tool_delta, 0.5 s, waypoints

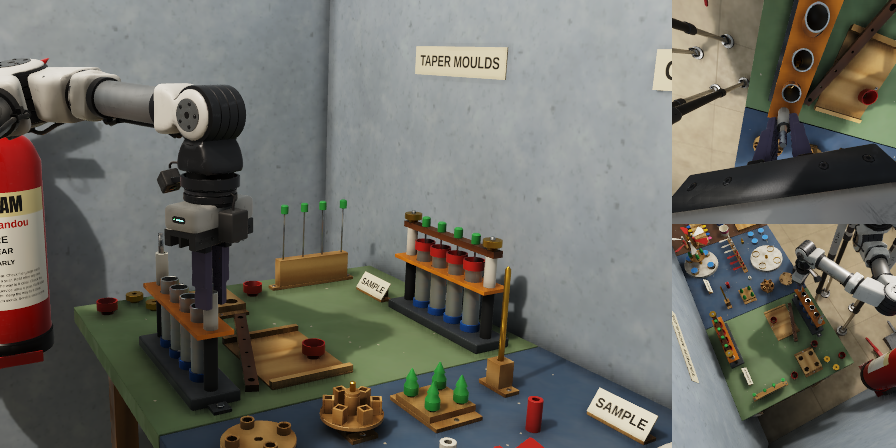R -146 297 866, -1 100 0, 50 0 87, 17. Base. Camera 1237, 1 23 97, 100 -3 0

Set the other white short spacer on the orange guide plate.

R500500500500500500515
